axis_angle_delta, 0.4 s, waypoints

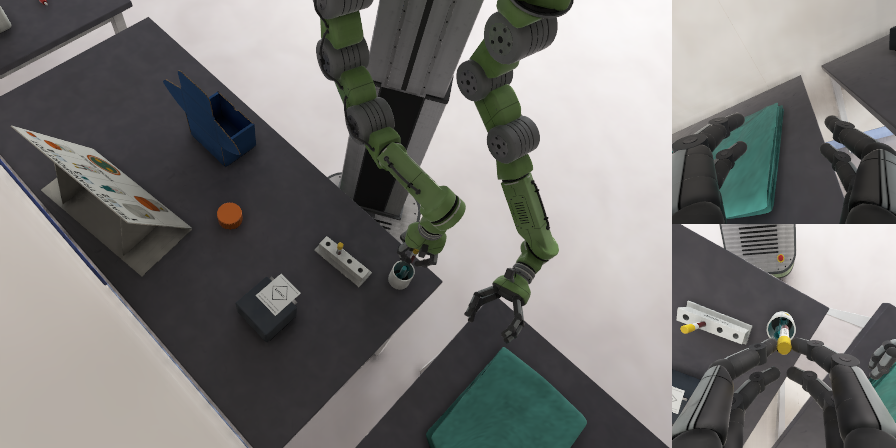R 453 133 187, 0 -1 -100, 4 100 -1, 13, tips 18 -14 147, 18 15 147, -18 10 146, -18 -13 146. L 558 358 122, 90 -38 -22, -44 -78 -45, 89, tips 18 53 146, 18 -52 147, -18 -52 147, -18 52 147. Base. Camera 1041 -38 1372, -46 -3 -89, -24 97 9

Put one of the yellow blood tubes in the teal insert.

right position: -0.1 -0.3 -3.6; rotation: 0.97 -0.24 -0.03 0.6; gripper: 0.0; thumb: 0.0 0.2 -0.1; index: 0.0 -0.4 -0.1; middle: 0.0 0.1 0.1; ring: 0.0 -0.1 0.1
left position: 0.0 0.1 0.0; gripper: 9.0; thumb: 0.0 0.1 0.0; index: 0.0 0.0 0.0; middle: 0.0 0.0 0.0; ring: 0.0 0.0 0.0
base: 0.0 0.0 0.0
